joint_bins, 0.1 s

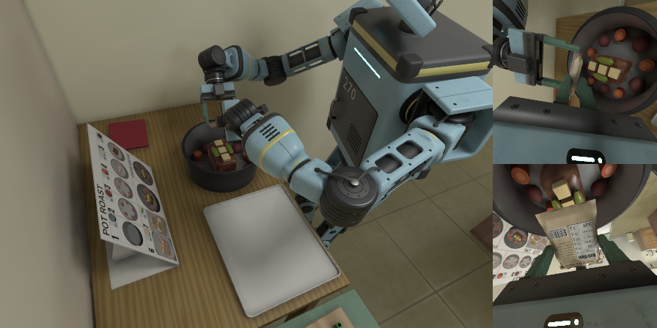R joints 58 16 -32 80 81 -94 124, 504 -53 197, -10 71 -70, -99 -15 0, 85. L joints 87 32 -83 94 103 -49 -119, 495 0 231, 11 -73 -67, -10 67 -74, 17. Torso joints 519. Base. Camera 579 716 808, -16 -67 -72, -99 14 8

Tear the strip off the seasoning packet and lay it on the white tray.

128 128 128 128 128 128 128 193 128 128 128 128 128 128 128 26 128 128 128 128
